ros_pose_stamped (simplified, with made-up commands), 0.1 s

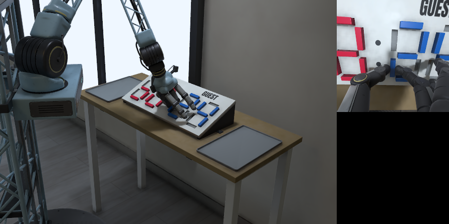R 550 239 71, 33 20 -92, 58 -81 3, 10, tips 0 -18 176, 30 110 168, 0 15 178, -30 111 167. Base. Camera 331 -1405 822, 11 90 -43, 99 -12 1
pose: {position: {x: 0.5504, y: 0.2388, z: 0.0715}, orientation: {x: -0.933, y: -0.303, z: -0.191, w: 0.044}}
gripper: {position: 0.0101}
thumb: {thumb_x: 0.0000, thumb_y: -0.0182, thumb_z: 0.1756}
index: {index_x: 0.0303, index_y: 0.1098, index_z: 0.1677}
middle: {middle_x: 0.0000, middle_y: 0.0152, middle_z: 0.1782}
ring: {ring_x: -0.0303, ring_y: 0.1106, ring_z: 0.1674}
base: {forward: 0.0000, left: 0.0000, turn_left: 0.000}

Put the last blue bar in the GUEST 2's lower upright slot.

pose: {position: {x: 0.5505, y: 0.2389, z: 0.0713}, orientation: {x: -0.933, y: -0.302, z: -0.191, w: 0.042}}
gripper: {position: 0.0000}
thumb: {thumb_x: 0.0000, thumb_y: -0.0167, thumb_z: 0.1751}
index: {index_x: 0.0303, index_y: 0.1098, index_z: 0.1676}
middle: {middle_x: 0.0000, middle_y: 0.0137, middle_z: 0.1777}
ring: {ring_x: -0.0303, ring_y: 0.1107, ring_z: 0.1673}
